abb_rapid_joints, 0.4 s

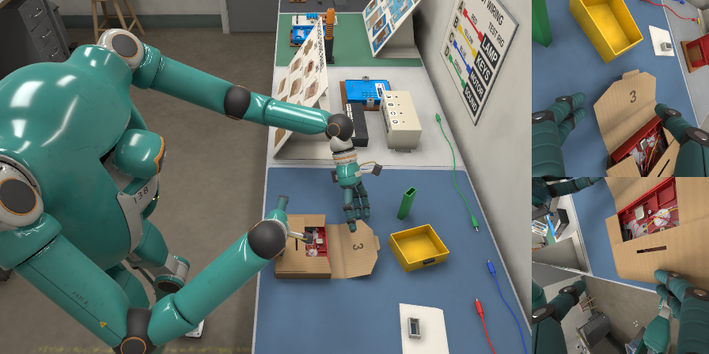R joints 42 21 -22 98 68 -84 140, 451 15 87, 2 71 -70, -7 -70 -71, 96, tips 0 -57 146, 12 54 147, -12 58 146. L joints 58 26 -26 61 68 -67 99, 638 79 55, 29 -58 -76, -28 -81 51, 96, tips 0 57 146, 12 -56 147, -12 -56 146. Torso joints 481. Base. Camera 534 -596 881, -13 69 -72, 99 15 -3
T_ROB_R: MoveAbsJ [41.7,20.6,-21.9,97.6,67.6,-84.2,140.3], vmax, fine, tool0;
T_ROB_R: g_MoveTo 96.2;
T_ROB_R: Set_thumb [0.0,-57.1,145.5];
T_ROB_R: Set_index [11.5,54.4,147.2];
T_ROB_R: Set_middle [-11.5,57.9,146.2];
T_ROB_L: MoveAbsJ [58.5,25.9,-26.2,60.5,68.4,-67.2,99.1], vmax, fine, tool0;
T_ROB_L: g_MoveTo 95.7;
T_ROB_L: Set_thumb [0.0,57.2,145.6];
T_ROB_L: Set_index [11.5,-55.6,146.6];
T_ROB_L: Set_middle [-11.5,-55.6,146.3];
Set_torso [481.0];
Set_base [0.0,0.0,0.0];

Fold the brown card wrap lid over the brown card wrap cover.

T_ROB_R: MoveAbsJ [41.2,20.5,-21.8,96.9,67.7,-83.9,139.4], vmax, fine, tool0;
T_ROB_R: g_MoveTo 107.0;
T_ROB_R: Set_thumb [0.0,-57.4,145.5];
T_ROB_R: Set_index [11.5,61.2,145.9];
T_ROB_R: Set_middle [-11.5,72.8,142.6];
T_ROB_L: MoveAbsJ [58.9,25.4,-26.1,59.3,69.2,-67.4,97.6], vmax, fine, tool0;
T_ROB_L: g_MoveTo 95.5;
T_ROB_L: Set_thumb [0.0,56.7,145.3];
T_ROB_L: Set_index [11.5,-55.9,146.5];
T_ROB_L: Set_middle [-11.5,-55.1,146.9];
